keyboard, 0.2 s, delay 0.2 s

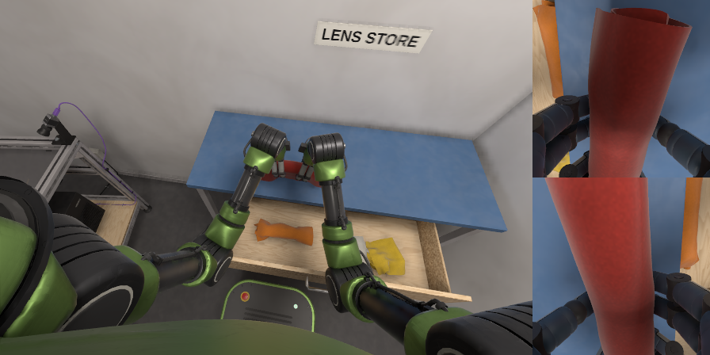R 128 674 436, -17 98 4, -21 0 -98, 33, tips 0 -23 144, 12 26 146, -12 27 147. L 53 675 448, 17 99 -3, 14 0 99, 33, tips 0 25 145, 12 -24 146, -12 -26 147. Base. Camera 1600, 0 86 51, 100 0 0

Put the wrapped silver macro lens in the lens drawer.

R> a5 f1 s24 x15 L> a4 f2 s24 q1 x14
